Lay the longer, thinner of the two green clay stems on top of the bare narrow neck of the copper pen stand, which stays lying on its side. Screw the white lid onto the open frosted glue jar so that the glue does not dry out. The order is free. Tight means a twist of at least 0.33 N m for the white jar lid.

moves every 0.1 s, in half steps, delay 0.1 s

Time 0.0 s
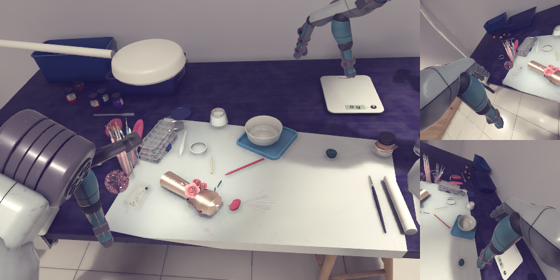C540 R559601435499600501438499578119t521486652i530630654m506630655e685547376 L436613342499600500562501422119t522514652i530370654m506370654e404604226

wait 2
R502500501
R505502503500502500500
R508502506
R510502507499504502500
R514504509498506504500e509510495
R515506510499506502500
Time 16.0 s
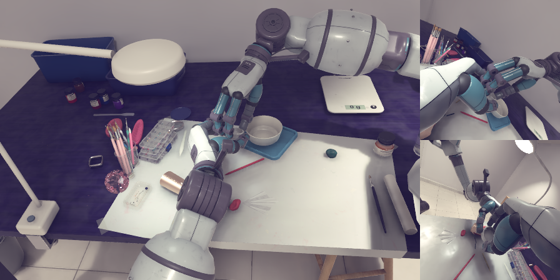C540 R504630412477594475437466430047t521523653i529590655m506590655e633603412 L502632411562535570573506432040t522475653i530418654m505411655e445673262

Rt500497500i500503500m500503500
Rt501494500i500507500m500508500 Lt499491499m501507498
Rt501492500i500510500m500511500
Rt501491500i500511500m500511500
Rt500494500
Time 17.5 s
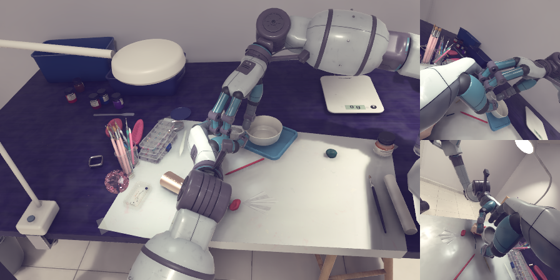C540 R504629413477594475437466430072t521511653i530604655m506604655e633603411 L502632411563535570573506432040t522475654i530418654m505410655e445673262

R523452526
R525450527500498500500 L500500500504500502500
R523452526e504476502 L500500500515506516500
R518460522 L498500499527516531500
R510476511 L498500499545526550500e455470463
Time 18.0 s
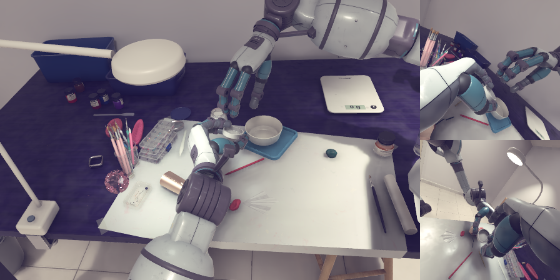C540 R510616420477594475438466430072t521511653i530604655m506604655e635598412 L502632411562535570568522429040t521475653i530418654m505410655e443672259

L498500499559532566500
L498500499566536571500
L498500499566538571500
L500502500566538571500
L500502500566538571500e466440535
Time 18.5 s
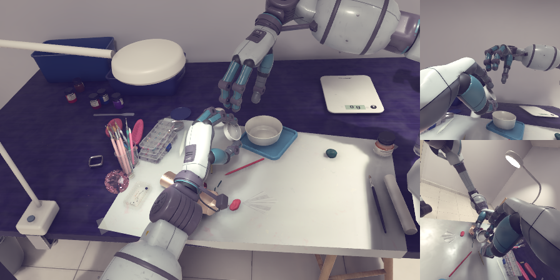C540 R511615420477594475438466429072t521511653i530604655m506604655e635597412 L502632411561535571509586450040t521475653i530418654m505410655e429658257

L498500499565538573500
L500500500564540575500
L503498499564540575500
R500504500 L504498502562538574500
L506498501562538574500t501491499i499500500m501505498
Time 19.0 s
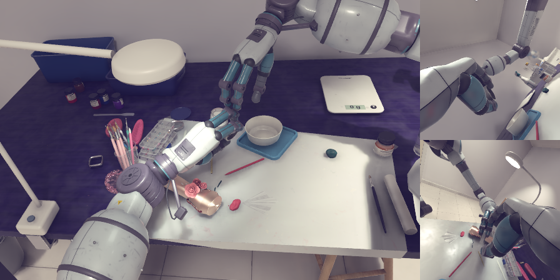C540 R511615420477594474438466429072t521511653i530603655m506604655e635597412 L501633411562533572441579515040t521475653i530419654m505412655e425643270

L502498501563538577500
L500498500563538577500
L499498502560536575500
L502498501549530561500
L502498501534520545500
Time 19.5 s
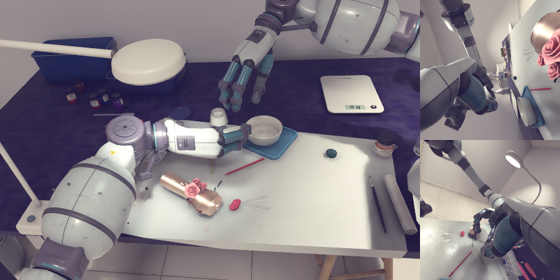C540 R511615420477594474438466429072t521511653i530604655m506604655e635597412 L501632411563533571424507564040t522475653i529418654m505410655e423626284

L500500500517510526500t499492499m501508498
L499498502505504509500
L500500500
hold
R498502499
R488514488501500498500
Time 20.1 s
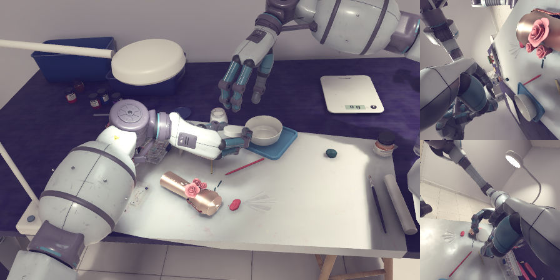C540 R511615420477594475438466430072t521511653i530604655m506604655e635597412 L501632411562534570427494568040t521475653i530418654m505411655e422622285

R477530478502500496500
R473540474503500495500
R473540474
R481536480501500498500e490506502
R489534486
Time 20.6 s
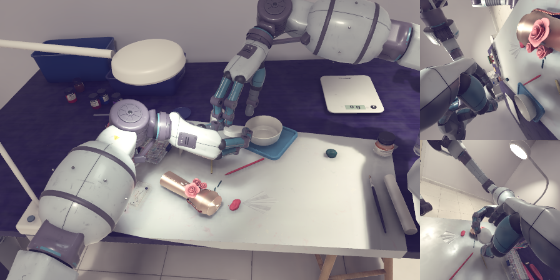C540 R505624415480595476437469429072t521511653i530604655m506604655e631600412 L501632411562534570427494568040t521475653i530418654m505411655e422623286

R492530489
R493528492
R495516496
hold
hold
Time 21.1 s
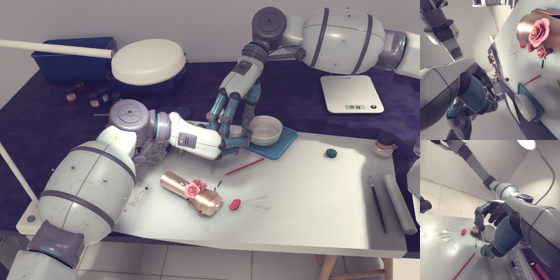C540 R503630413481595476437469429072t521511653i530604655m506604655e631603412 L501632411562534570427494568040t521475653i530418654m505411655e422623285

hold
Rt500503500i500499500m500498500
Rt500506500i500495500m500495500
Rt500509500i500492500m500491500
Rt500511500i500489500m500489500
Rt500510500i500489500m500489500
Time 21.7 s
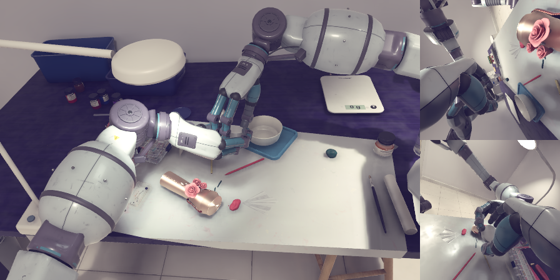C540 R503630413480595476437469429056t521520653i530596655m506596655e631603412 L501632411562534570427494568040t521475653i530418654m505411655e422623285

Rt500510500i500489500m500489500
Rt500497500i500495500m500494500
Rt500499500i500498500m500499500
Rt500508499i500494499m500498499
Rt501518497i500490498m500496498
Rt502523495i500486497m500494498
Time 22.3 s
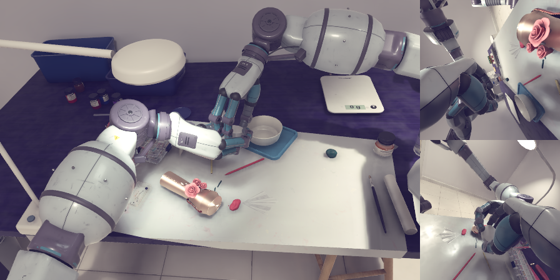C540 R503630413480595476437469429045t521524654i530589655m506588655e631603412 L502632411562534570427494568040t521475653i530418654m505411655e422623286

hold
Rt501522495i500484496m501491498
hold
hold
hold
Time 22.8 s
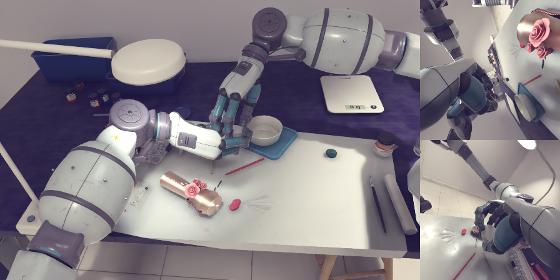C540 R503630413480595476437469429042t522525653i531589655m506587655e631603412 L501632411562534570427494568040t521475653i529418654m505411655e422623285

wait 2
Lt499496499m501504499
Lt501500500m500501500
Lt500501500i500499500m500499500
hold
Lt500501500i500498500m500499500
Lt500501500i500498500m500499500
Lt500505500i500493500m500495500
Lt500507500i500484500m501491499
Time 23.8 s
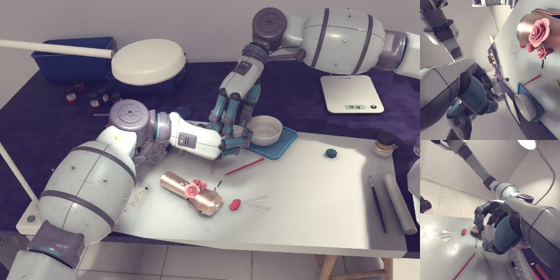C540 R503630413480595476437469429042t521525653i531588655m506587655e631603412 L501632411562534570427494568045t521477653i530416654m505408655e422623285

Lt500509500i500482500m501490499
Lt500510500i500485500m500490499
Rt503522495 Lt500511500i500489500m500491500
Li500492500m500493500
Lt500504500
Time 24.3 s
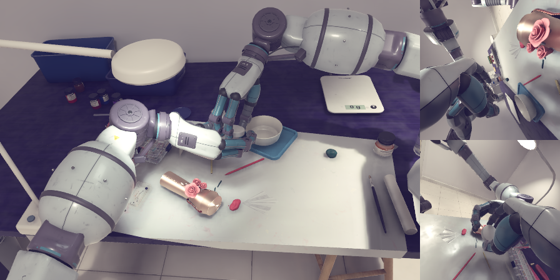C540 R503630413480595476437469429042t522525653i531588655m506587655e631603412 L501632411562534570427494568077t521491653i530394654m506393654e422623285

hold
hold
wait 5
L491494491
L475486473
R497500512503504499500 L458478453502498501500
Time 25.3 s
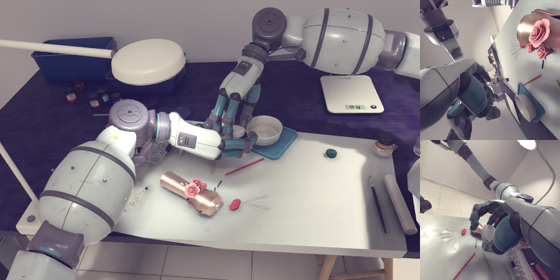C540 R503630413480595476437469429042t522525653i531588655m506587655e631603412 L501632410562534570427494568083t521494653i530391654m506391654e422622285

R492500536504512495500 L445472438507494499500
R487502560506522492500e491480505 L452476446514484498500
R482504580509528491500 L477490474524474496500
R479506592511532490500 L499502497531466495500
R478510598512534488500 L506508510534464494500
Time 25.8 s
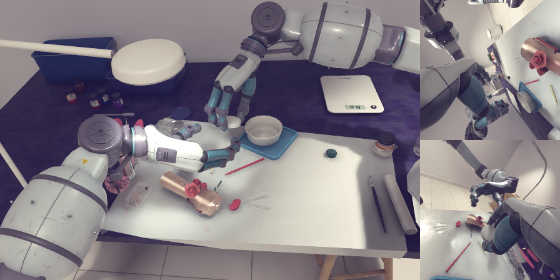C540 R500631427483597484424476440042t522525653i531588655m506587655e628599413 L490626399551523583417487554083t521494653i530391654m506390654e414626262

R477512600510536487500e472476507 L507508512534464494500
R478514598510536487500 L508508511533466496500
R478518598510536487500 L507506508527472495500
R478522598509534486500 L506506507520480496500
R478526593509532486500e451484505 L504504506512486497500
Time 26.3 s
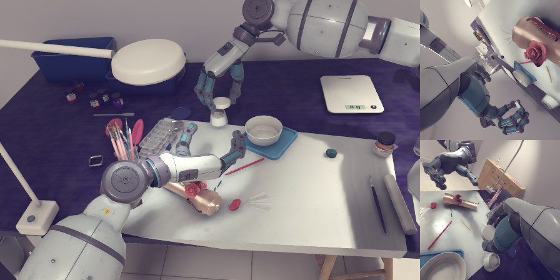C540 R494635454492600495406491466042t522525653i531588655m506587655e617595415 L491627402524496597405480523083t521494653i530391654m506390654e416638251

R478528585508530488500e452484504
R484530561507522490500 L502500501
R494536531504512495500 L502500501502500501500
R498530510 L502502501
R500516504
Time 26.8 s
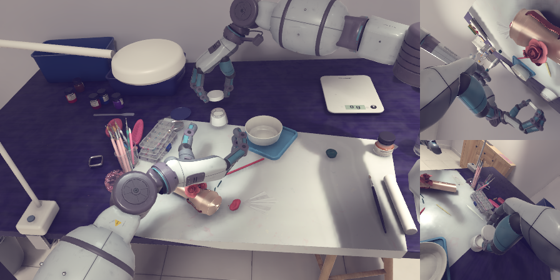C540 R491644471500600499401500485042t522525653i531588655m506587655e608595416 L491627403520492598404479518083t521494653i530391654m506390654e417639250

R500502500503500499500
hold
hold
R502524501
R502544501
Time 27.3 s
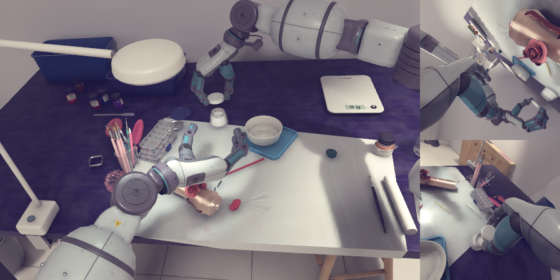C540 R491645471500600500401500485042t522525653i531588655m506587655e608596415 L491627403520492598404479518083t521494653i530391654m506390654e417639250

R502550501
R502540501e503512499
R503530499
R503522499
R500520500
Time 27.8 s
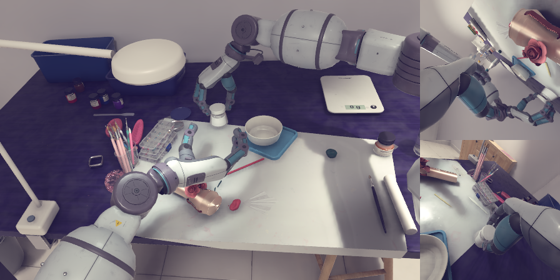C540 R492656471500600500401500485042t522525653i531588655m506587655e609600415 L491627403520492598404479518083t521494653i530391654m506390654e417640250

R500518500
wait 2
R500506500
hold
Rt502527494i498482496m500491497
R500510500t503537490i498476494m500488496
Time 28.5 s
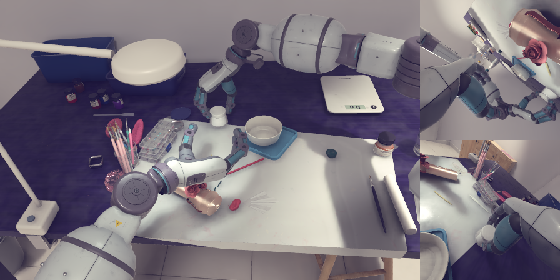C540 R491658471500600500401500485042t522525653i530588654m506586654e609601415 L491627403520492598404479518083t521494653i530391654m506390654e417640250

R500512500500504500500t503539489i499475493
R500512500500516500500t503539488m501488496
R502512501498530499500
R502514501498546499500e535482501
R500514500501560498500
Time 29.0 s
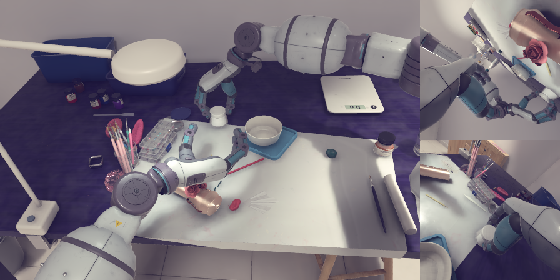C540 R491658471500600500400500506041t521525653i531587655m506586654e614599415 L491627403520492598404479518083t521494653i530391654m506390654e417640250

R500514500501566498500
R500514500500564500500
R500514500500564500500e514508498 L498502504
R499514502501566498500e504530497
R499514502501568498500e492526498
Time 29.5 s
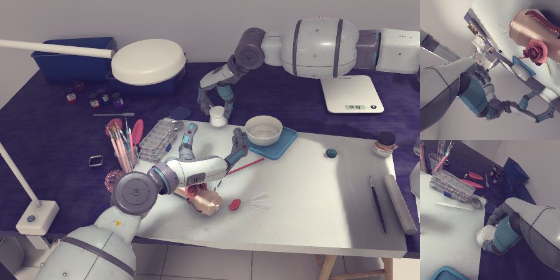C540 R491658471499600500421500562041t521525653i531587655m506586654e619597415 L491627403520492598404479518083t521494653i530391654m506390654e417640250

R499514502501570498500e479510501
R499514502501572498500e468504502
R499514502501572498500e456502504
R499514502502570496500
R499514502500570496500
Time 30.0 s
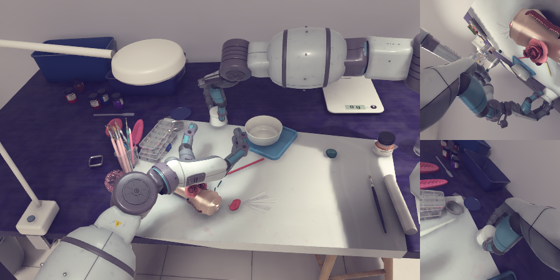C540 R491658471499600500475500597041t521525653i531587655m506586654e611598415 L491627403520492598404479518083t521494653i530391654m506390654e417640250

R499512502499570497500t506538488
R499512502501570498500e430504498
R500512500500562496500e428494497
R500512500500548496500e442490497
R500512500499530497500
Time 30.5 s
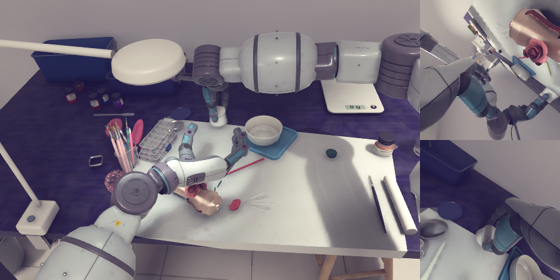C540 R491658471499600500528500596041t522525653i531588655m506586654e598598415 L491627403520492598404479518083t521494653i530391654m506390654e417640250

R500512500
hold
hold
Rt504536490m501488497
R500506500t502518497i499488498m500494499
R500500500t500499500i500500501m500499500
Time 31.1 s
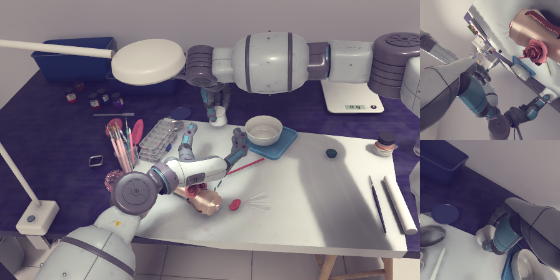C540 R491658471500600500536500593042t522525653i531588655m506586654e593598415 L491627403520492598404479518083t521494653i530391654m506390654e417640250

Ri500501500m500500499
Rm500501500
Rt500501500i500501500m500501500
R500500500500498500500t500499500i500501500m500502500
R500500500500482500500t500496500i500505500m500506500
R500502500500460500500t500493500i499509499m500511500
